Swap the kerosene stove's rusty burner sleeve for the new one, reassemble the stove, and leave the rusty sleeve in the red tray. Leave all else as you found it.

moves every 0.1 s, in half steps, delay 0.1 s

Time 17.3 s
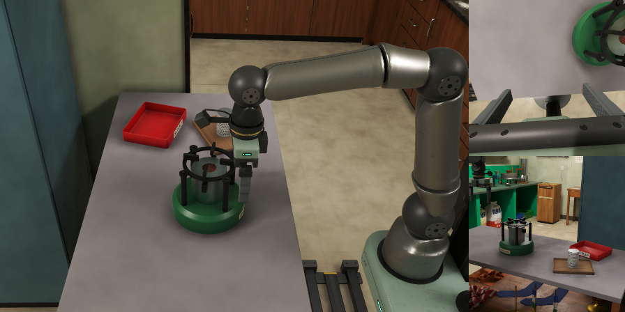C537 R511667446500600500496500600110e601601454

hold
R500500500500516500500
R500500500500542500500
R500500500500564500500
R500500500500576500500
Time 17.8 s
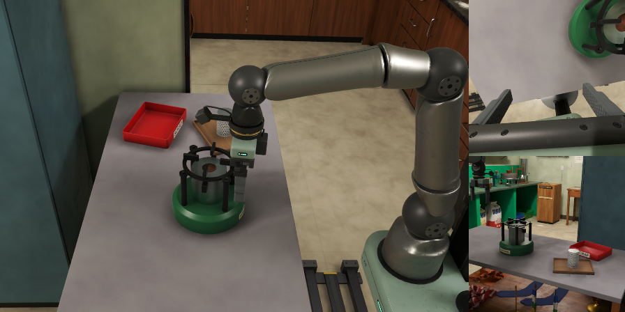C537 R511667447500600500524500597110e601601454

R500500500500580500500
R500500500500580500460
R497504510500570500460
R493508525500552500460
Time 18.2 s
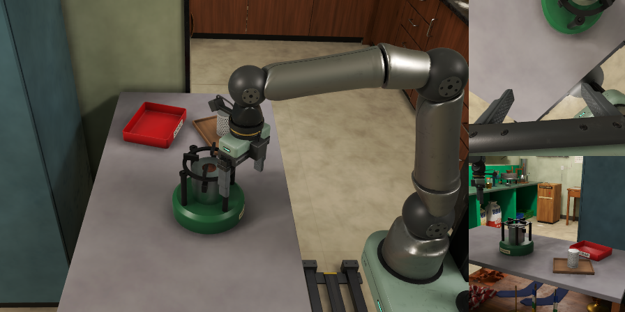C537 R511667447500600500574500567074e601602453

R486514548500538500460
R480520572500534500465
R476524586500536500500
R474528592500536500500
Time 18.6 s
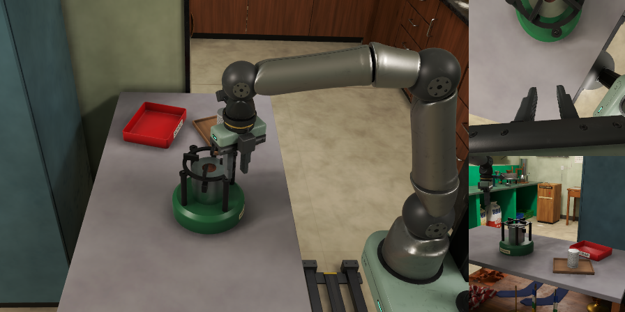C537 R507671462500600500590500543030e596603455

R473528597500534500500
R471528598500534500500
R473528597502534501500
R474528595502536501500
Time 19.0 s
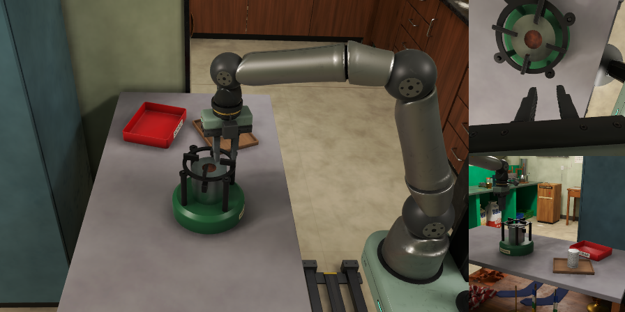C537 R500678486500600500599500514030e587606460

R474526592500536500500
R473526589500534500500
R479522573502530501500
R487514551502526501500
